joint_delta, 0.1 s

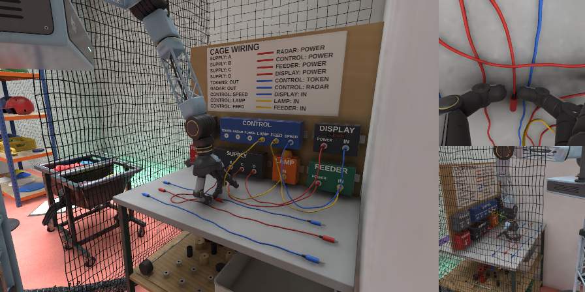R joints -58 77 -24 109 -68 -16 89, 516 276 5, 12 -8 -99, 85 52 6, 16, tips 0 -21 157, 30 125 157, 0 18 160, -30 122 159. Torso joints 793. Base. Camera 228 -478 390, 38 90 -22, 92 -39 0

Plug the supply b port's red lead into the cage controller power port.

R511500500494491502499501t500500500i500500499m500500500r500503497 B500500500
